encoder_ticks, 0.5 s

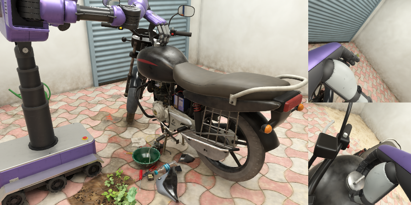R joints 86 14 -73 73 41 -115 106, 923 -204 950, 0 0 -100, 49 -87 0, 70, tips 26 32 217, 37 130 219, 7 127 218, -22 126 213, -49 130 191. L joints 67 35 -29 129 25 -104 129, 820 281 1313, 75 -57 -33, -55 -82 16, 168, tips 26 18 216, 37 -182 218, 7 -183 219, -22 -184 213, -49 -181 180. Torso joints 398. Camera -185 -1736 1285, 52 75 -41, 82 -57 -1
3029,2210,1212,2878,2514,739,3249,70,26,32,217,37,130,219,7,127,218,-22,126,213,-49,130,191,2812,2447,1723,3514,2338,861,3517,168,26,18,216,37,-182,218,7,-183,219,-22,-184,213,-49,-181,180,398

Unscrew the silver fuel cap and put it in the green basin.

3024,2257,1210,2949,2518,807,3147,55,27,51,215,36,117,218,7,122,218,-22,123,213,-49,126,191,2812,2446,1722,3514,2337,861,3517,168,26,18,216,37,-182,218,7,-183,219,-22,-184,213,-49,-181,180,398
